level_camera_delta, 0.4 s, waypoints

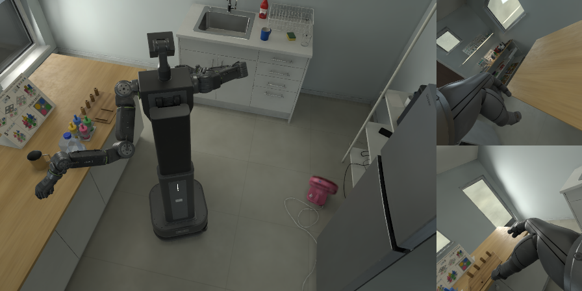R -212 1326 1745, -94 18 -30, -30 0 95, 76, tips 12 -5 104, 20 83 105, 5 83 105, -8 34 55, -18 33 50. L -745 1306 748, -14 98 -16, 66 21 72, 22, tips 13 -15 104, 13 -63 105, 5 -37 62, -8 -34 56, -18 -33 50. Base. Camera 1611, 4 77 64, 100 -5 0

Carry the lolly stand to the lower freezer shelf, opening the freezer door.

R499500500500500500501t500501500i500500500r500500500l500500500 L499500500500500500499t500500500i500500500m500500500r500500500l500500500 B499485416
